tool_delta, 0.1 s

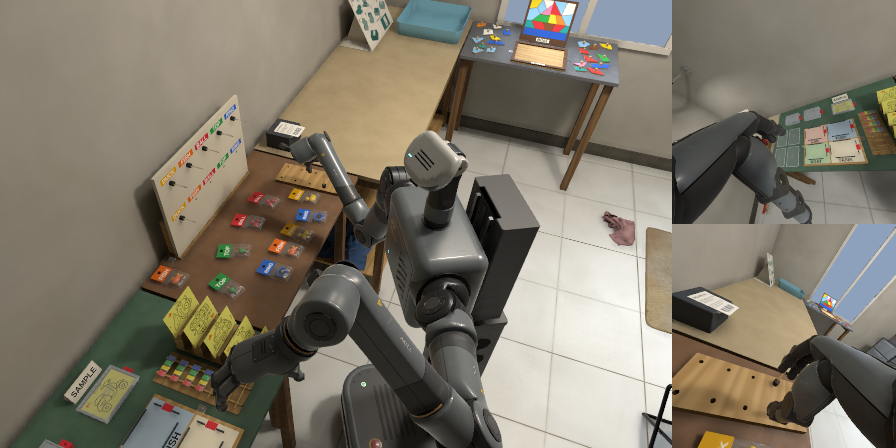R -63 1193 1479, -6 97 22, 55 -16 82, 44, tips 17 17 124, 26 77 124, 6 78 125, -15 78 121. L -109 743 379, 0 100 0, 99 0 15, 96, tips 17 13 122, 29 -106 123, 6 -107 125, -18 -107 121. Base. Camera 2098, 1 71 70, 100 -1 0

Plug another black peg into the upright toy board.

R486557514508487495501t500500500i500500500m500500500r500500500 L500500500 B500500500
